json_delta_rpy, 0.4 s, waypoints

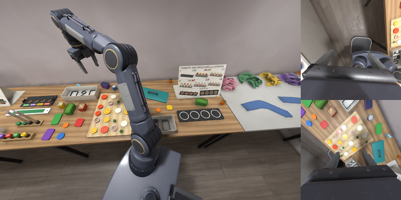R 497 -434 1178, -1 0 -100, -19 -98 0, 71. L 335 271 1249, 0 0 -100, 0 -100 0, 110. Base. Head -70 52. Camera -2 -71 1524, 21 -58 -79, -94 -34 0

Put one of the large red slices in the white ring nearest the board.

{"right": {"position": {"x": 77.6, "y": -43.4, "z": -127.8}, "rotation": {"roll": 0.2, "pitch": -0.3, "yaw": -6.6}}, "left": {"position": {"x": -0.3, "y": 0.0, "z": 0.0}}, "base": {"forward": 0.2, "left": 0.0, "turn_left": 0.0}, "head": {"pan": 0.1, "tilt": -0.1}}
